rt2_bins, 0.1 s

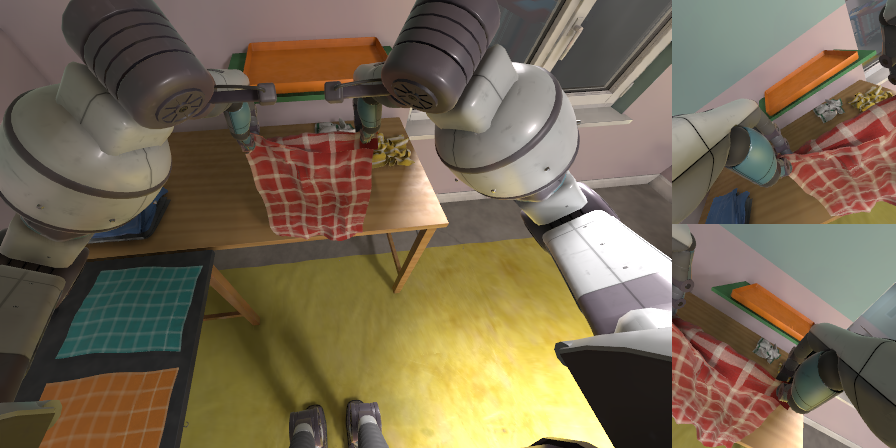R 534 -106 455, 20 1 -98, 98 1 21, 0, tips 21 51 151, 29 70 153, 6 69 153. L 536 117 455, 21 0 -98, -98 -1 -21, 0, tips 21 -52 152, 30 -70 155, 6 -65 153. Base. Head -6 54. Camera 112 -7 750, 58 -6 -81, -10 -100 0

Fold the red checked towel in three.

0 128 128 128 128 128 128 255 128 128 128 128 128 128 128 128 128 128 128 128 128 128 128 255 128 128 128 128 128 128 128 128 128 128 128 128 128 128
